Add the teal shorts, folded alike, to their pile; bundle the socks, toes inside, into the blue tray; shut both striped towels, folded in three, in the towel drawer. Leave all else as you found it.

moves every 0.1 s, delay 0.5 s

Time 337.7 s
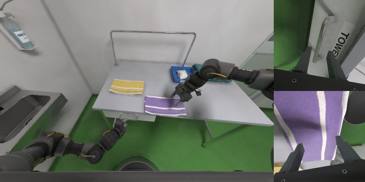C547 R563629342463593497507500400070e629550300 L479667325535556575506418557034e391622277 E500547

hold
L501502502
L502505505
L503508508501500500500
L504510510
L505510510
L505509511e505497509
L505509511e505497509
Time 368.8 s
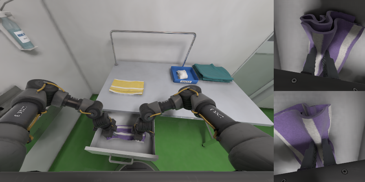C547 R496678302476597500489497401014e567587319 L460678306524597495511503599015e393573316 E500547

R501497507 L499501507
R501498509 L499501510501499501500
R501500509 L500502510
R501502509 L500503510502500501500
R501503509501499499500 L500504510
R501503506 L499504507
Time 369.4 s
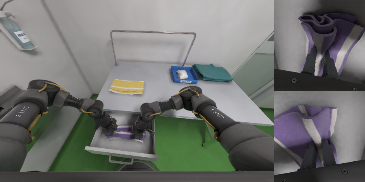C547 R496679304476597500489497401014e568587318 L460679308524597494512504599015e394573317 E500547

R501502502501500500500 L499503504501499500500
hold
hold
hold
R500501499500500499510 L499502500500500501510
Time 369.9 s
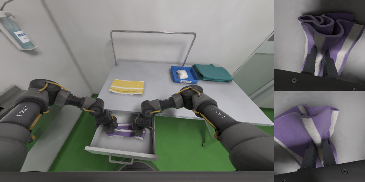C547 R496679309476597500489497401014e568586319 L461679312523597495512502599015e395573317 E500547

R500501497500500499509 L498502498500500501508
R500501495500500500517 L498501496501500500516
R500500494 L498500495
R499500494500500500517 L499500494500500500512
R499500494 L499501494
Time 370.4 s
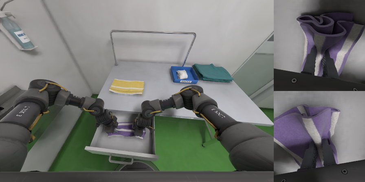C547 R496679309476597501489498401014e569587319 L461679313524597496511502599015e395573317 E500547

R499500494500500500508 L500501494500500501508
R500500495 L499500494
R499500495500500500509 L500500494500500500509
R499500495 L500500494
R499500494500500500509 L500500494500500500509
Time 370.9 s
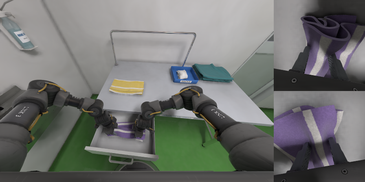C547 R496680306476597501489499401040e568587318 L460679311524597496511501599040e394574317 E500547

R500500494 L499500494
R500500495
L500501497
hold
hold
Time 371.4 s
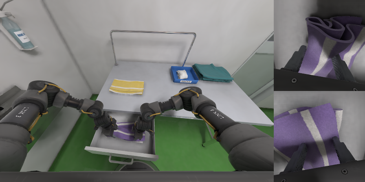C547 R496680304476597501489499401066e568588318 L460679308523597496511501599066e394575316 E500547

L500500500
hold
R500498500 L500499500
R500494500 L500495500
R500488500500500500504 L500489500500500499503
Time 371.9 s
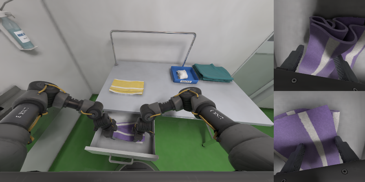C547 R496680302476597501489499401066e568589318 L460679307523597496511501599066e394575316 E500547

R501482501 L500482500
R501477501501500500500 L500478500
R502475500501500501500 L499476501500500498500
R503475501501500502500 L497476502500500497500
R506477502500500502500 L495476503500500497500
R507476503500500503500 L494476504500500497500e486479496
R509477504500500503500 L492476505500500497500
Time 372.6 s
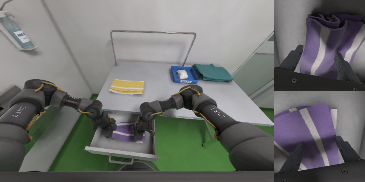C547 R496674303476597501489499401070e568586319 L460674307524597496511501599069e392572316 E500547

R511478504500500503500e517482503 L491478507500500497500
R509483503500500502500 L491483505
R506487502 L494488504499500499500
R503494501500500501500 L497494502
L499498501
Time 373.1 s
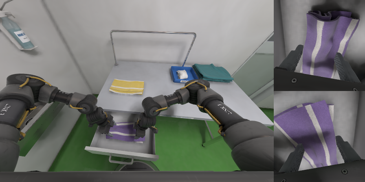C547 R499661304472596503489500401070e574577321 L457662308529596497511500599069e385562314 E500547

L500500500
R500500500
R500500500500500500503
R497502501 L501501501
R492504503500500499506 L502504502501500501500
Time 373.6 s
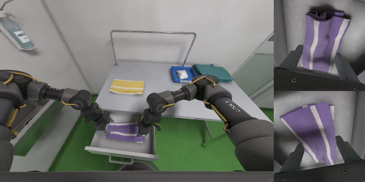C547 R502656305470595503489500401070e578573322 L455656310530595496511501599069e381557312 E500547

R485508505500500498500 L503508503501500502500
R481512507500500497503 L504513504501500503497
R480515508500500497500 L504515505500500503500
R481517508500500497504 L504516505500500503500
R484518507500500498500 L503517504501500503500
R487518505500500498500 L503518503501500503500
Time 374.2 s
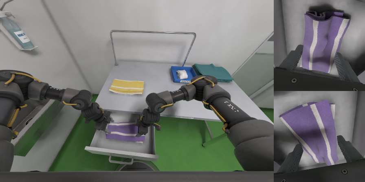C547 R499658306470595503489500401076e575574322 L455658311529596497511500599069e382558313 E500547

R490519504500500498500 L503519503501500503500
R491521503 L503520502501500503500
R493523504 L502522502e512514503
R496524503e493513495 L501523502500500501500
R497522503501500500500 L501520501500500501500
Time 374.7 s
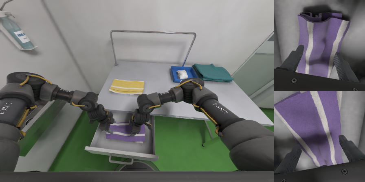C547 R491665309474597502489500401083e566577322 L457665313525597497511500599066e387562315 E500547

R498518501 L500516500
R499510501 L500509500
R501504500 L500504500
hold
hold
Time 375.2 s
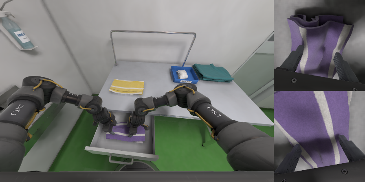C547 R487676311476597502489500401083e560584320 L458675314522598498511500599066e393569317 E500547

hold
hold
R500501500 L500501500
R499502500
R499503500 L501502500
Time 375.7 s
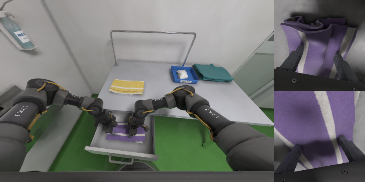C547 R487679311476597503489500401083e559587319 L458679314521598498511500599066e394572317 E500547

hold
R500502500
R500502500 L500501501
hold
L500502500
L500502500
R500502500 L500502500
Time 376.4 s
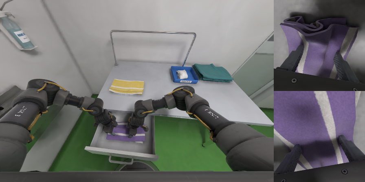C547 R487680311476597503489500401083e559587318 L458679314521598498511500599066e394573317 E500547

hold
R500502500500500500504 L500501500500500500506
hold
hold
R500502499 L500500500
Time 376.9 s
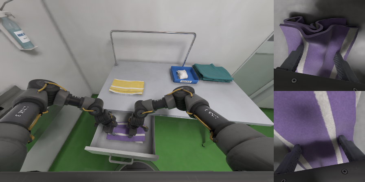C547 R487681311476597503489500401083e559587318 L458680314521598498511500599066e395573317 E500547

R500502499501500500504 L500499500500500500506
hold
R500501499500500500504 L500501500500500500507
R500502499
R500502499500500500503 L500502500501500500506
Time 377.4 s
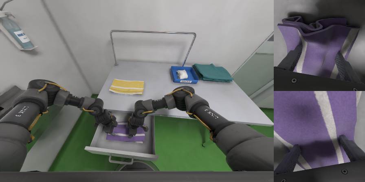C547 R487681311476597502489500401087e559587318 L458680314521598498511500599072e395573317 E500547

hold
R500502498501499499504 L500501500500500500506
L500501500
R500502498501500500504 L501502500500500500507
hold
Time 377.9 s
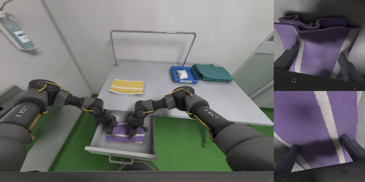C547 R487681311476597502488499401097e559588318 L458680314521598498511500599091e395573317 E500547

R500502499500500500500
hold
hold
R501500500 L500499500500500500497
R501495500501500500497 L500493500501500501500
